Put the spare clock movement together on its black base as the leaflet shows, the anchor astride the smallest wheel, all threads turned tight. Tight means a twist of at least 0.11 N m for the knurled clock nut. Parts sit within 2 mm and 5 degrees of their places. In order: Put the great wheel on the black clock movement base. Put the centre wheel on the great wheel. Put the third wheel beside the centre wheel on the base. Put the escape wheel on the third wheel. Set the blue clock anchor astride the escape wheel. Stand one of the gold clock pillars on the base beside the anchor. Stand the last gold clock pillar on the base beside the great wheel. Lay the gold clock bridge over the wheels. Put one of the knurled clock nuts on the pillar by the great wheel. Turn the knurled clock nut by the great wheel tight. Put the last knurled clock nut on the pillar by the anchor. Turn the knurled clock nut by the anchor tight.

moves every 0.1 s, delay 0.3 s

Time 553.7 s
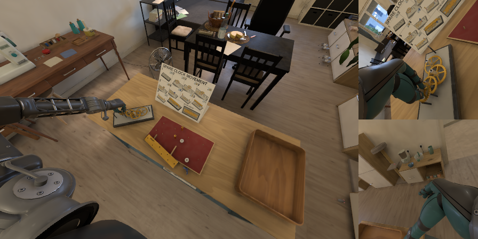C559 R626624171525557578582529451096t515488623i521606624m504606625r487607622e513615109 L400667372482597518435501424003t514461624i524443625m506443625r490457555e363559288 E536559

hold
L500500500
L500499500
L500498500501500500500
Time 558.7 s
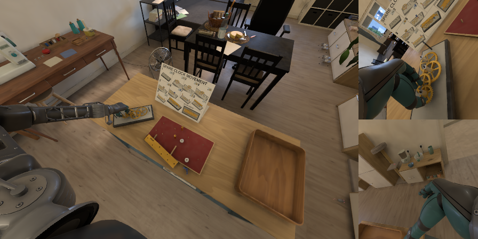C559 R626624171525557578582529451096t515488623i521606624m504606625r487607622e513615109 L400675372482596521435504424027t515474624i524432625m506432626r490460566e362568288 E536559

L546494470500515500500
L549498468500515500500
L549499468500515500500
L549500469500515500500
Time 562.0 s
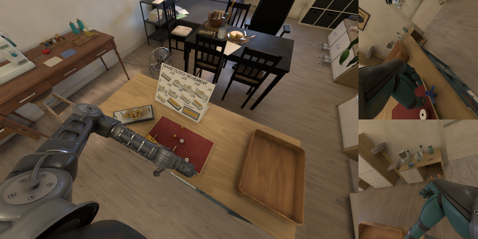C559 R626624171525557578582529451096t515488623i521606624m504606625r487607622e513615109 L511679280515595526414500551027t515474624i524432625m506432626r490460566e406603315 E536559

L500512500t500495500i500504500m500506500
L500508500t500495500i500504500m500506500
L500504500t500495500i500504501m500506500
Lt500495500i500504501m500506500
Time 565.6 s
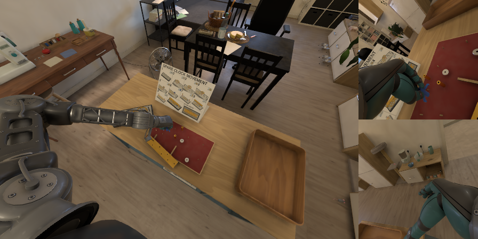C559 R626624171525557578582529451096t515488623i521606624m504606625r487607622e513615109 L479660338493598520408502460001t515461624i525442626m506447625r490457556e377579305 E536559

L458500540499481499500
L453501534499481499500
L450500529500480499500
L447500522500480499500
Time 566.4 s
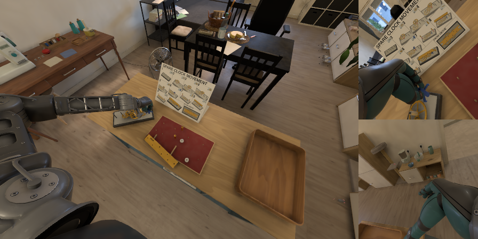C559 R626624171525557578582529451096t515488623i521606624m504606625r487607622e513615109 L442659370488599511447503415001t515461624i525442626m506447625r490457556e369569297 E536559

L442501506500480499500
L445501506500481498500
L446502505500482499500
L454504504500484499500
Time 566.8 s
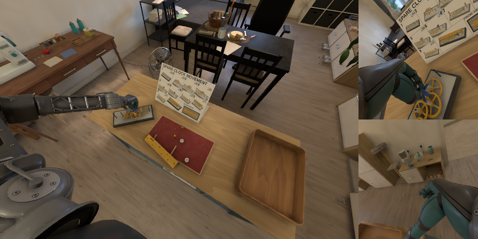C559 R626624171525557578582529451096t515488623i521606624m504606625r487607622e513615109 L421660373488599507470503405001t514461624i524442625m505447625r490457556e365564292 E536559

L463508503500486499500
L477512502500490499500
L488512502500493500500
L495509501500496500500
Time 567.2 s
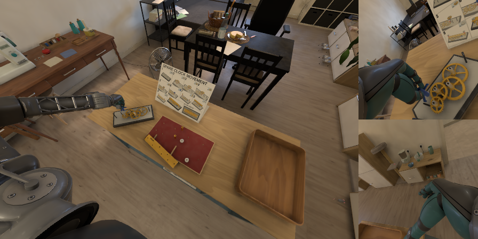C559 R626624171525557578582529451096t515488623i521606624m504606625r487607622e513615109 L399660375489599504495504400001t514461624i524442625m505447625r490457556e362561287 E536559

hold
L500500500
hold
hold
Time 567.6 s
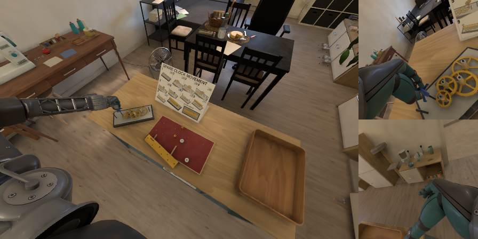C559 R626624171525557578582529451096t515488623i521606624m504606625r487607622e513615109 L393665376489599503507504400001t514461624i524442625m505447625r490457556e363562288 E536559

L500500500501498501500
L500501499501496501500
L501502499501496501500
L500503500
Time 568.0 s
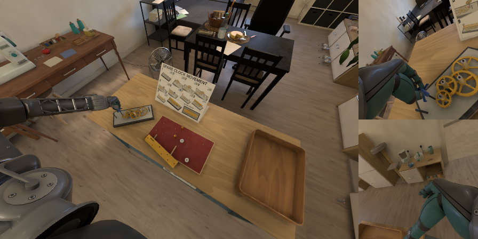C559 R626624171525557578582529451096t515488623i521606624m504606625r487607622e513615109 L392665376489599503507504400001t514461624i524442625m505447625r490457556e363562288 E536559

L500503500
L500504500
L500504500
L500504500
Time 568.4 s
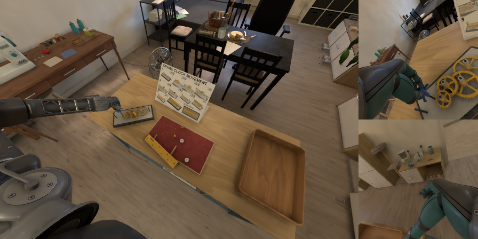C559 R626624171525557578582529451096t515488623i521606624m504606625r487607622e513615109 L392666375488599504511505401001t514461624i524442625m505447625r490457556e363563289 E536559

L500504500
L500505500
L500506500
L500506500
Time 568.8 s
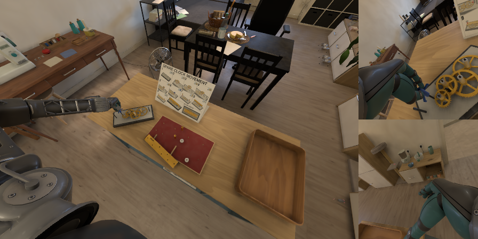C559 R626624171525557578582529451096t515488623i521606624m504606625r487607622e513615109 L393667375488599504511505401001t514461624i524442625m505447625r490457556e363564289 E536559

L500505500
L500505500
L500506500
L500507500
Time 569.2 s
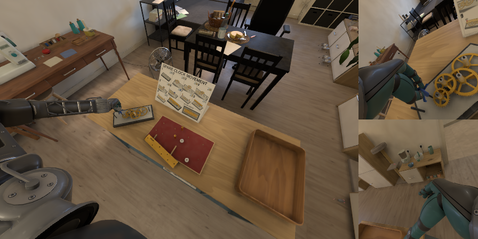C559 R626624171525557578582529451096t515488623i521606624m504606625r487607622e513615109 L392670375488599504511505401001t514461624i524442625m505447625r490457556e364565290 E536559

L500506500
L500506500
L500506500
L501506500
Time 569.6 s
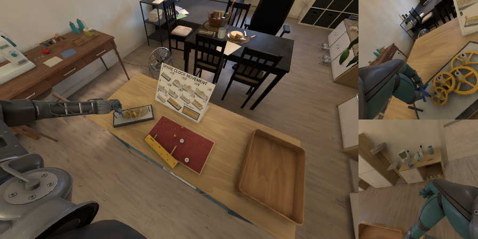C559 R626624171525557578582529451096t515488623i521606624m504606625r487607622e513615109 L392672375488599504511505401001t514461624i524442625m505447625r490457556e365566291 E536559

L501506500
L500506500
L500506500
L501506500
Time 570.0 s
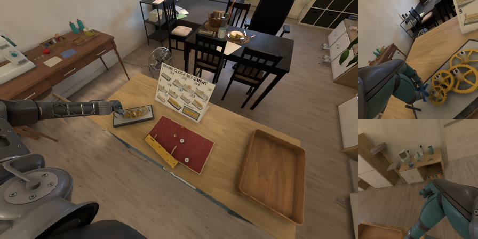C559 R626624171525557578582529451096t515488623i521606624m504606625r487607622e513615109 L392675375488599504511505401001t514461624i524442625m505447625r490457556e365567292 E536559

L501506499
L501505499
L501503500t503494498m501500500
hold
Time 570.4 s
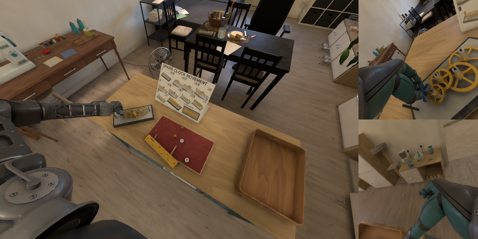C559 R626624171525557578582529451096t515488623i521606624m504606625r487607622e513615109 L392677375488599504511505401001t514461624i524442625m505447625r490457556e366568293 E536559

L501501500
Lt502493498i498507498m500501500
Lt501496499i499504499
L501500500t500499500i500501500m500500499
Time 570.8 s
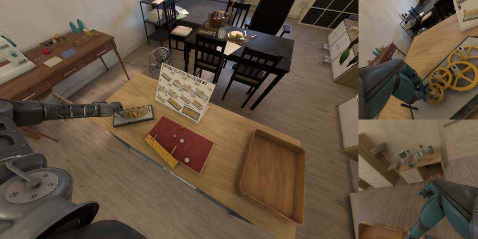C559 R626624171525557578582529451096t515488623i521606624m504606625r487607622e513615109 L392678375488599504511505401001t515461624i524442625m506447625r490457556e366569294 E536559

Lt500502500i500499500m500498500
Lt500504500i500496500m500496500
Lt500508500i500492499m500489500r500501501
Li500492499m500488500r500501505
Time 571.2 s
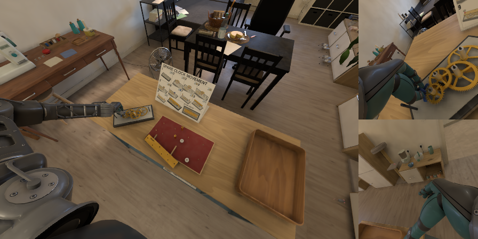C559 R626624171525557578582529451096t515488623i521606624m504606625r487607622e513615109 L392678375488599504511505401003t514462624i524441626m506447625r490457556e366569294 E536559

Lt500505500i500497500m500489500r500501505
Li499501500m500497500r500501506
Lt501501500m500501500r500501505
L499499500r500501504
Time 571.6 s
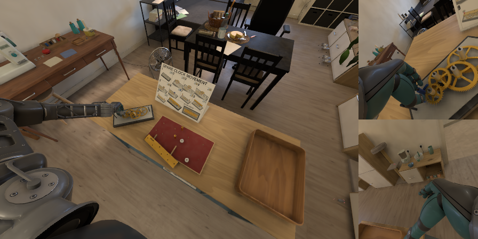C559 R626624171525557578582529451096t515488623i521606624m504606625r487607622e513615109 L393678375488599504511505401020t514469624i524433625m506435625r490458559e366569294 E536559

L499496500
L500491500
L500487500
L500485500
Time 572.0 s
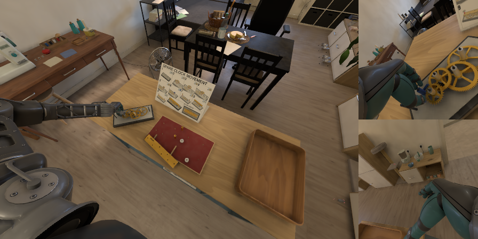C559 R626624171525557578582529451096t515488623i521606624m504606625r487607622e513615109 L393678375488599504511505401020t515471624i523435625m506435625r490460565e366569294 E536559

L499486500
L500492500
hold
hold
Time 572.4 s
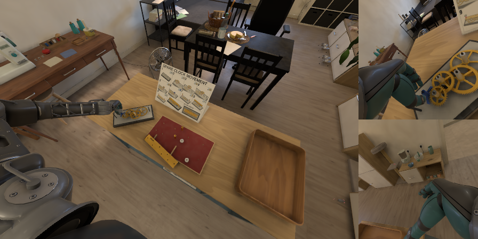C559 R626624171525557578582529451096t515488623i521606624m504606625r487607622e513615109 L393673375488599504511505401020t515471624i523435625m506435625r490460566e365566292 E536559

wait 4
L504493498500504500500t500504500i500497500m500497500
L511487495500509501500
L522486490500514501500
L533490486499517502500
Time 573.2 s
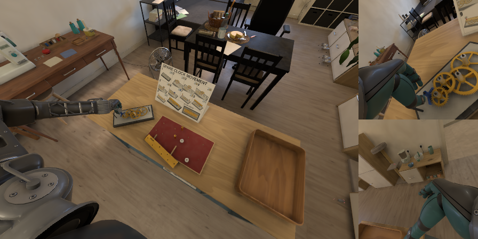C559 R626624171525557578582529451096t515488623i521606624m504606625r487607622e513615109 L393672375488599504511505401021t515471624i523435625m506435625r490460566e364565291 E536559

L539494483499519502500
L540497483500520502500
L539499482500520502500
L540500482500520502500
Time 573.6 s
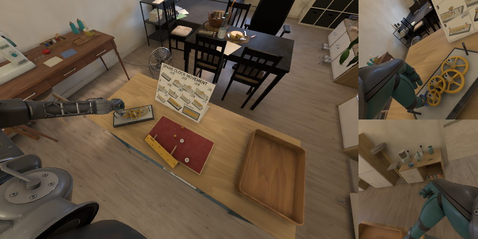C559 R626624171525557578582529451096t515488623i521606624m504606625r487607622e513615109 L401667372487599506493505400027t515474624i523432625m506432625r490460566e363563289 E536559

L540500482500520501500
L540500482500520501500
L539500482500520502500
L540500482501520502500
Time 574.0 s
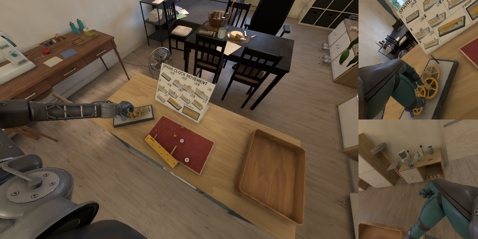C559 R626624171525557578582529451096t515488623i521606624m504606625r487607622e513615109 L419666364485598510462504407027t515474624i523432625m506432625r490460566e364563290 E536559

L540500482501520502500
L540500482501520501500
L540499483501520501500
L539500483501520502500
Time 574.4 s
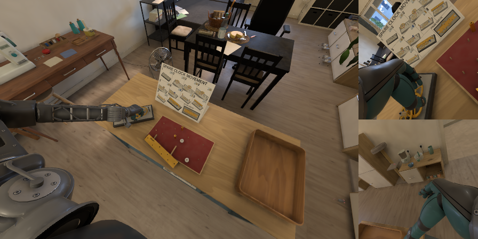C559 R626624171525557578582529451096t515488623i521606624m504606625r487607622e513615109 L433666358486598514440503420027t515474624i523432625m506432625r490460566e365565292 E536559

L539500482501520502500
L539500482501520501500
L539499483502520501500
L539500482502520501500
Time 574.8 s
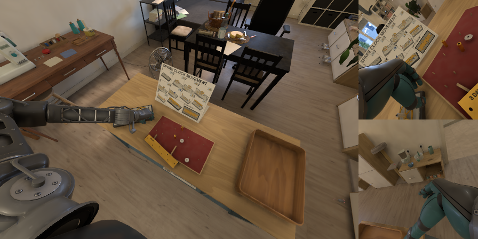C559 R626624171525557578582529451096t515488623i521606624m504606625r487607622e513615109 L450666351488597520420502440027t515474624i523432625m506432625r490460566e368569296 E536559

L539500482502520501500
L539500482502520501500
L539501483502520500500e519514516
L538504483502520500500e521515516
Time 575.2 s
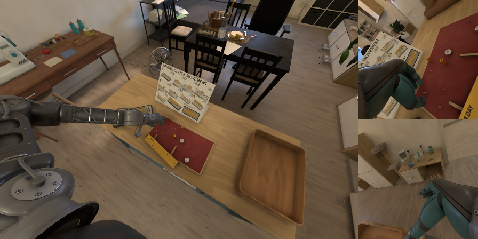C559 R626624171525557578582529451096t515488623i521606624m504606625r487607622e513615109 L466666344492597525406501465027t515474624i523432625m506432625r490460566e372575301 E536559

L536510485502520500500e523516516
L531519485501519501500
L521522490502516500500
L510522495502512500500
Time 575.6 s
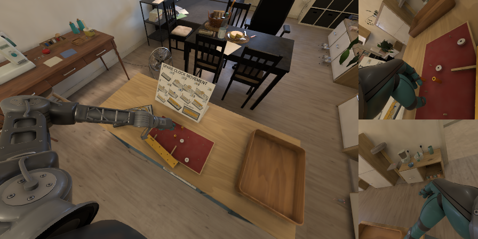C559 R626624171525557578582529451096t515488623i521606624m504606625r487607622e513615109 L483667337499596529400501493027t515474624i523432625m506432625r490460566e380582307 E536559

L502515499501507500500
hold
hold
hold
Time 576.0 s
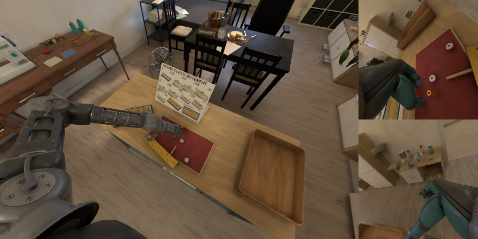C559 R626624171525557578582529451096t515488623i521606624m504606625r487607622e513615109 L492675333505595531401500516027t515474624i523432625m506432625r490460566e387588311 E536559

L500506499t500495500i500503500m500504500
L500512499
L500515499i500504500m500504500
L500514500t500497500i500504500m500504500
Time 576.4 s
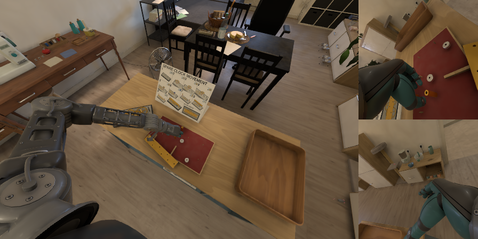C559 R626624171525557578582529451096t515488623i521606624m504606625r487607622e513615109 L492677333506595531402500518027t515474624i523432625m506432625r490460566e388588312 E536559

L500512501t500497500i500504500m500504500
L500509500t500497500i500504500m500504500
L500504500t500497500i500504500m500504500
Lt500497500i500504500m500504500
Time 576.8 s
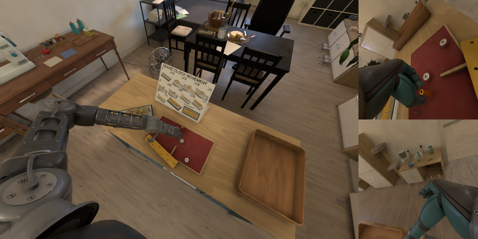C559 R626624171525557578582529451096t515488623i521606624m504606625r487607622e513615109 L492682333506595531402500518017t515469624i523436625m506437625r490460566e390591312 E536559

Lt500497500i500504500m500504500
Lt500501500i500504500m500505500
Lt500499500i500500499m500501500
Lt500493498i500501499m500501499r500500499
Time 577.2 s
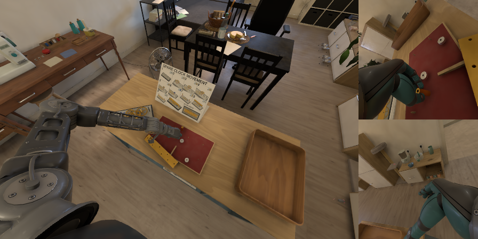C559 R626624171525557578582529451096t515488623i521606624m504606625r487607622e513615109 L492684333506595531402500518009t515466624i523441625m506442625r490460566e390592312 E536559

Lt501488496i499502499m500502498r500500497
Lt501488496i499504499m500504497
Lt500491497i499505498m500506497r500500497
Li499506498r500500497
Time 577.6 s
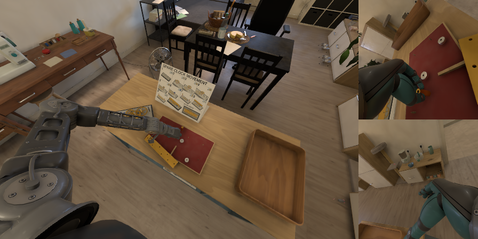C559 R626624171525557578582529451096t515488623i521606624m504606625r487607622e513615109 L492684333506595531402500518007t516466624i524443625m506443626r490460566e390592312 E536559

hold
Lr500500497
L500499500
L500493500r500499497
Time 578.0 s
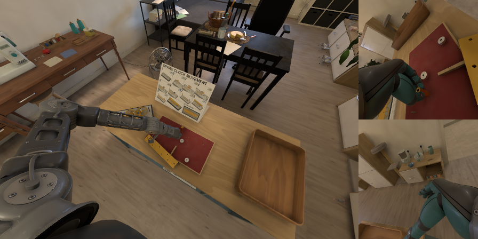C559 R626624171525557578582529451096t515488623i521606624m504606625r487607622e513615109 L492684333506595531402500518005t516463623i524443625m506443625r490460562e390592312 E536559

L500486500
L499476501499499500500
L497469502499496500500m500505498r500499499
L491461504499493500500
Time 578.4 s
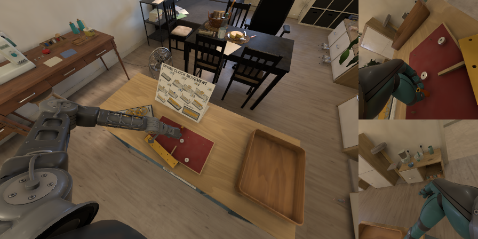C559 R626624171525557578582529451096t515488623i521606624m504606625r487607622e513615109 L492683333506595531402500518005t516463624i524443625m506444625r490459558e390592312 E536559

L482459506498491500500
L468465511498490500500r499499499
L457475515498489500500
L450488517498489500500
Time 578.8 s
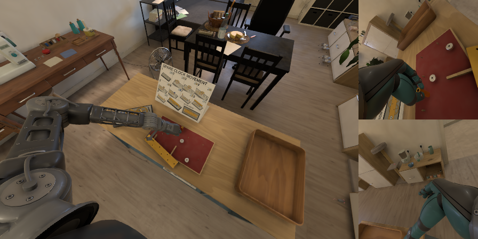C559 R626624171525557578582529451096t515488623i521606624m504606625r487607622e513615109 L491671333504595530401500513005t516463624i524443625m506444625r490458557e385586310 E536559

L448496518498489499500
L447500519499489499500
L446501519499489500500
L446501518498489500500
